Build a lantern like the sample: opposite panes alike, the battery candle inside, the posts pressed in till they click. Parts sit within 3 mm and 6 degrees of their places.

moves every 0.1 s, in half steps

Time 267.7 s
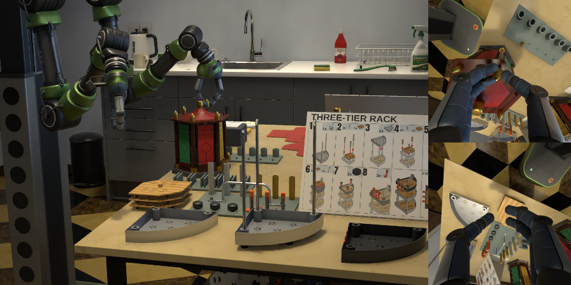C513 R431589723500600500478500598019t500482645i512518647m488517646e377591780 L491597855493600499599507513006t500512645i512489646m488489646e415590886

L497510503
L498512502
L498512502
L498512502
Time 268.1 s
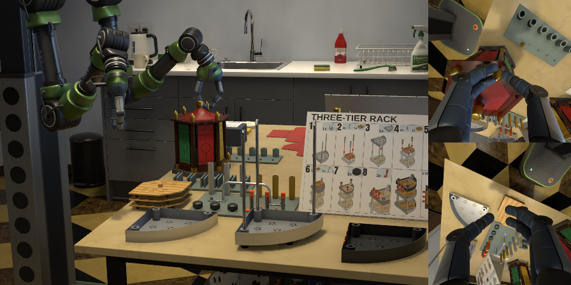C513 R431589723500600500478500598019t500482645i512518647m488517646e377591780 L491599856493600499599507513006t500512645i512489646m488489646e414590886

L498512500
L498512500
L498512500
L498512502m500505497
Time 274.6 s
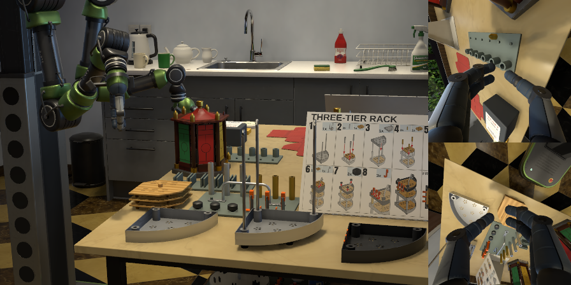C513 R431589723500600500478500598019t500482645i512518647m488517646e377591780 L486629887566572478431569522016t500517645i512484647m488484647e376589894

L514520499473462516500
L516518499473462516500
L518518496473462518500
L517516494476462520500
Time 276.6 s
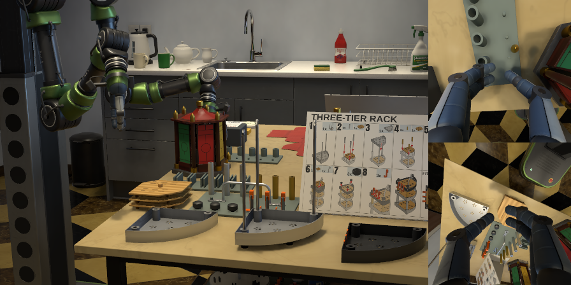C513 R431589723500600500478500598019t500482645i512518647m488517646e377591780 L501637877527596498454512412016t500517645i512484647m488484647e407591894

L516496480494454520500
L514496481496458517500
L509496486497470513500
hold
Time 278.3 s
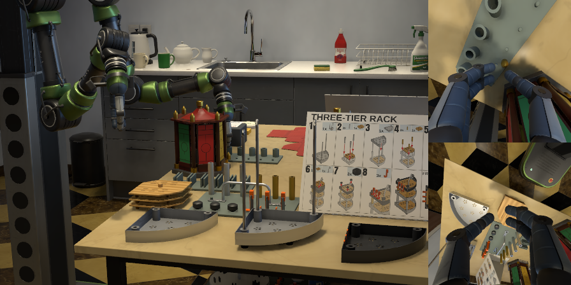C513 R431589723500600500478500598019t500482645i512518647m488517646e377591780 L508637868501600506524505403016t500517645i512484647m488484647e417590892

L512506481501450506500
L509514486501450504500
L504518491500452502500
L502514498500466500500
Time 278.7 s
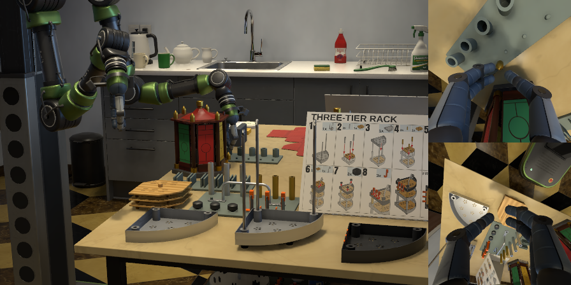C513 R431589723500600500478500598019t500482645i512518647m488517646e377591780 L509639865497600506549507413016t500517645i512484647m488484647e417590891

hold
hold
L498500500
hold
hold
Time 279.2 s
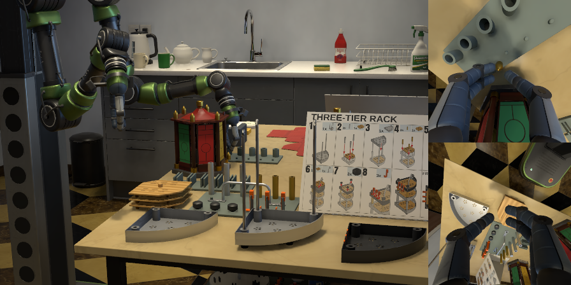C513 R431589723500600500478500598019t500482645i512518647m488517646e377591780 L509640865497600506553506416016t500517645i512484647m488484647e417590891

L498512500
L498524500
L498536500500500502500
L498538500
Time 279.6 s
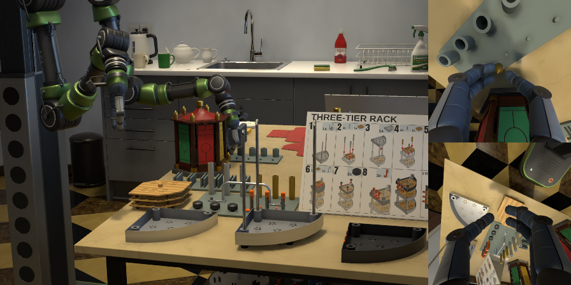C513 R431589723500600500478500598019t500482645i512518647m488517646e377591780 L509643865497600506553507416016t500517645i512484647m488484647e416590891

L498532500
L500522500t500496500i500504500m500505500
L498512500i500505500
L498506500t500495500i500505500m500506500
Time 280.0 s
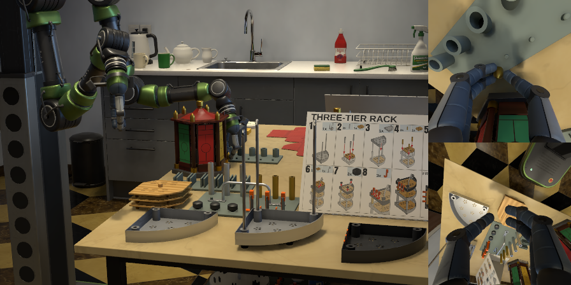C513 R431589723500600500478500598019t500482645i512518647m488517646e377591780 L509648865496600506553507416010t500514645i512487647m488488647e417590891

L498502500t500501500i500502500m500506500
Lt500497499i500502499m500503499
Lt500493497i500505498m500504498
Lt500491496i500506497m500504497
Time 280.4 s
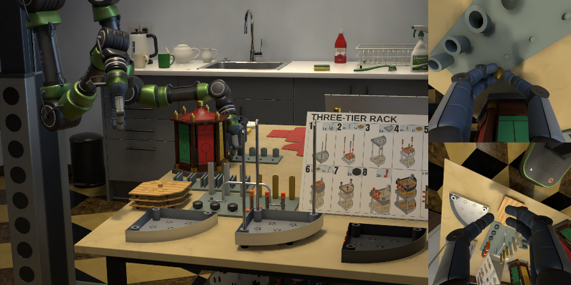C513 R431589723500600500478500598019t500482645i512518647m488517646e377591780 L509648865496600506553507416007t500513645i512488647m488489647e417590891

hold
L498496500t500492497i500507497m500506497
L498482500
L498466500
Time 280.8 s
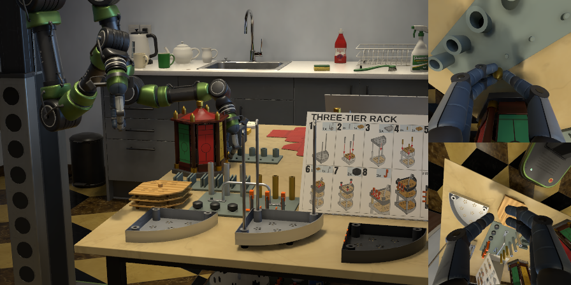C513 R431589723500600500478500598019t500482645i512518647m488517646e377591780 L509647865496600506553507416006t500512644i512488646m488490646e417590891

L498444500
L498432500
L498444502
L498466502
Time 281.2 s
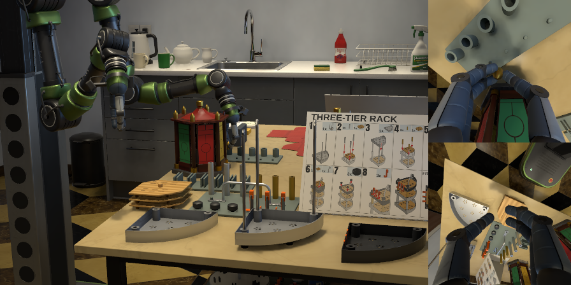C513 R431589723500600500478500598019t500482645i512518647m488517646e377591780 L509638865496600506553507416006t500512644i512488646m488490646e417590891

hold
hold
hold
hold
L500466490
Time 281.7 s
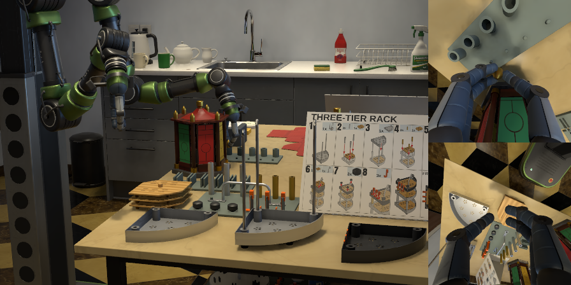C513 R431589723500600500478500598019t500482645i512518647m488517646e377591780 L509637865496600506553507416006t500512644i512488646m488490646e417590891

L502432479
L505400468
L505388464
L501382459
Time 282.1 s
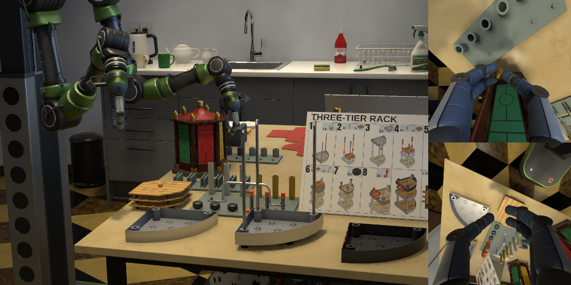C513 R431589723500600500478500598019t500482645i512518647m488517646e377591780 L510626862496600506553507416006t500512644i512488646m488490646e421589890

L501380457
L498384451
L494388446
L488400435498500500500
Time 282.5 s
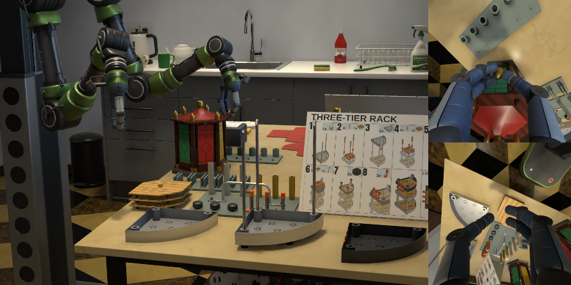C513 R431589723500600500478500598019t500482645i512518647m488517646e377591780 L510605853496600506553507416006t500512644i512488646m488490646e428586886

L480418429
L475450432
L475478442
L480498463500500500500
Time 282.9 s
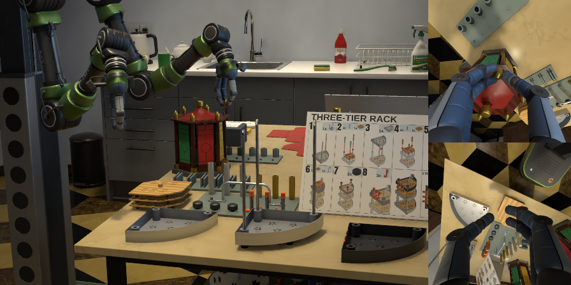C513 R431589723500600500478500598019t500482645i512518647m488517646e377591780 L507595842496600506553507416006t500512644i512488646m488490646e432584881

L488508482
L495510495
L498510500
hold
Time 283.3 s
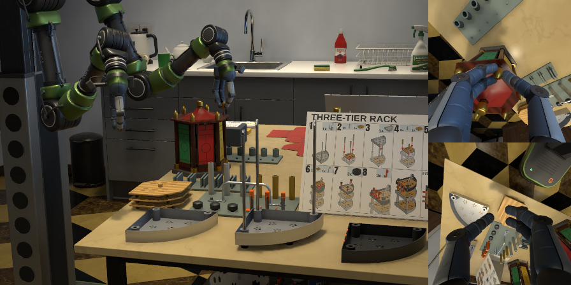C513 R431589723500600500478500598019t500482645i512518647m488517646e377591780 L506596839496600506553507416006t500512644i512488646m488490646e431585880

hold
hold
L498500500
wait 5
L498502502
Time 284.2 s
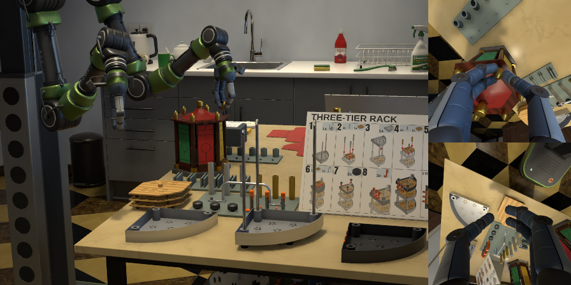C513 R431589723500600500478500598019t500482645i512518647m488517646e377591780 L506597839496600506553507416006t500512644i512488646m488490646e431585880

L498504502
L498508502
L498510500
L498510500
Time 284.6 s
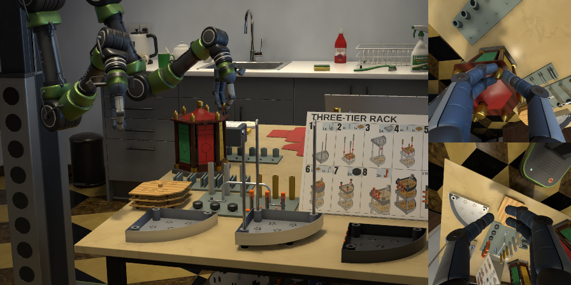C513 R431589723500600500478500598019t500482645i512518647m488517646e377591780 L506598839496600506553507416006t500512644i512488646m488490646e430585881

L498510500
L498510500
L498510502i500508497m500506498
L498510502
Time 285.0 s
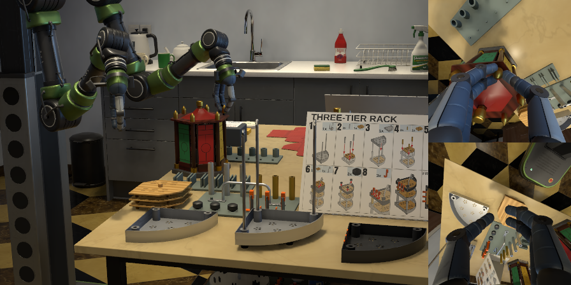C513 R431589723500600500478500598019t500482645i512518647m488517646e377591780 L506600839496600506553507416006t500512644i512488646m488490646e429585881

L498510502
L498510500
L498508500
hold
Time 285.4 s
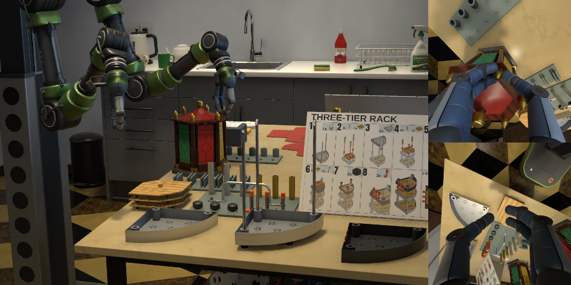C513 R431589723500600500478500598019t500482645i512518647m488517646e377591780 L506602839496600506553507416006t500512644i512488646m488490646e429586881

hold
Li500509497
hold
Li500508497
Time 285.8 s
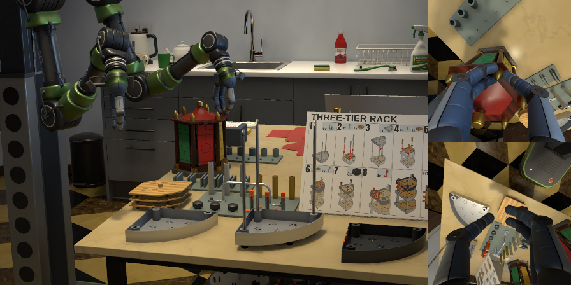C513 R431589723500600500478500598019t500482645i512518647m488517646e377591780 L506602839496600506553507416006t500512644i512489646m488490646e428586881

Lt500496499i500504499m500503499
L498500502t500499500i500499500m500501500
Lt500502500i500498500m500498500
Lt500503500i500497500m500497500
Lt500504500i500497500m500496500
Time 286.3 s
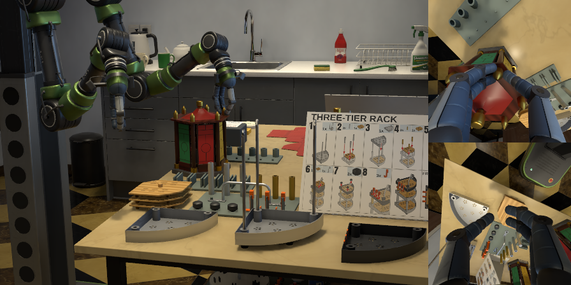C513 R431589723500600500478500598019t500482645i512518647m488517646e377591780 L506602839496600506553507416011t500514645i512486646m488487646e428586881

Lt500504500i500496500m500496500
L500480508t500504500i500497500
L500448520t500503500
L498428547500496498500t500501500i500499500m500498500
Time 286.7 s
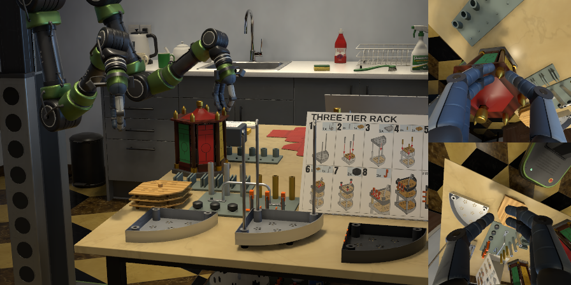C513 R431589723500600500478500598019t500482645i512518647m488517646e377591780 L506599840496600506553507416018t500518645i512483646m488484646e429585881

L494434583500488498500i500499500m500498500
L486456616498480498500t500509501i500491500m500490500
L478474634498470498500t500513501i500487500m500487500
L471486639498466498500
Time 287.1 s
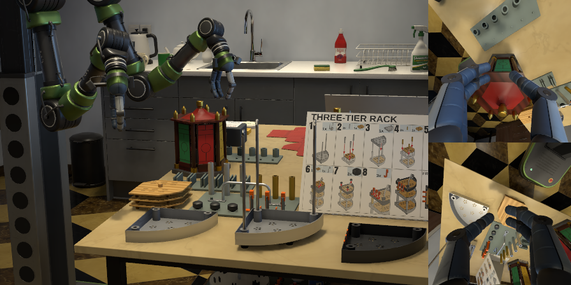C513 R431589723500600500478500598019t500482645i512518647m488517646e377591780 L504590859497600504563504423037t500528645i512474646m488474647e429586886

L465492639498464498500
L460496638498462498500m500497500
L458498636500462498500
L456498636500462498500
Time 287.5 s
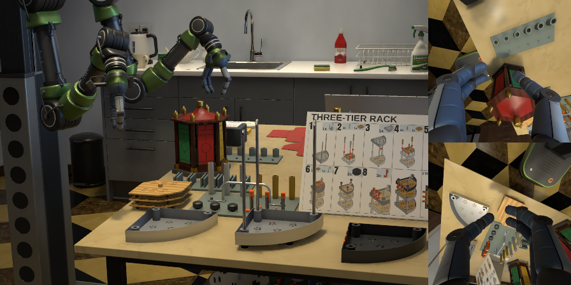C513 R431589723500600500478500598019t500482645i512518647m488517646e377591780 L499590879498600501576502436044t500531646i512470646m488470647e421589893

L456500636500462498500
L456498634500462498500
L457498632500462498500
L460496619500466498500
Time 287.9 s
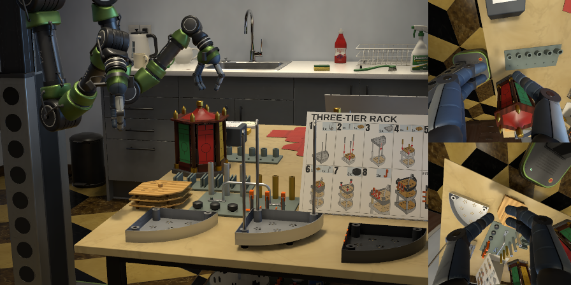C513 R431589723500600500478500598019t500482645i512518647m488517646e377591780 L491589903499600500590500456044t500531646i512470646m488470647e413591897

L466494599502472498500
L476494569502480498500
L486496538
L493498516
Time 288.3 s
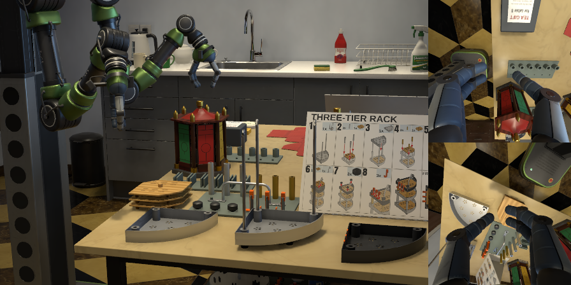C513 R431589723500600500478500598019t500482645i512518647m488517646e377591780 L488589914500600500594499466044t500531646i512470646m488470647e411591899

hold
hold
hold
hold
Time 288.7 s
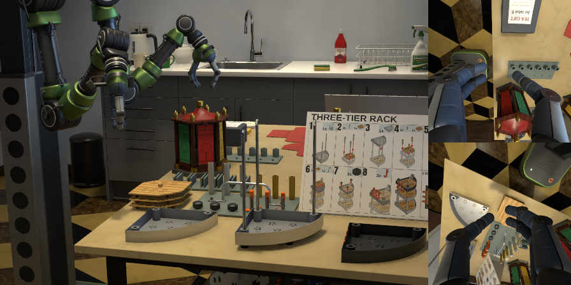C513 R431589723500600500478500598019t500482645i512518647m488517646e377591780 L488589914500600500594500466044t500531646i512470646m488470647e411591899

hold
hold
hold
hold
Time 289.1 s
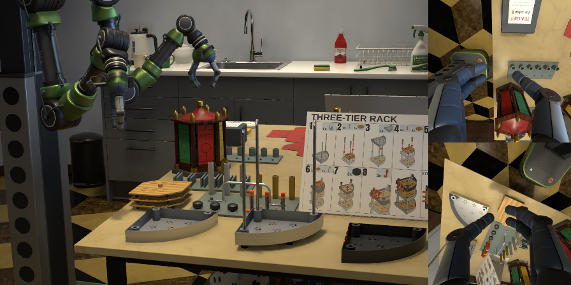C513 R431589723500600500478500598019t500482645i512518647m488517646e377591780 L488589914500600500594500466044t500531646i512470646m488470647e411591899

done
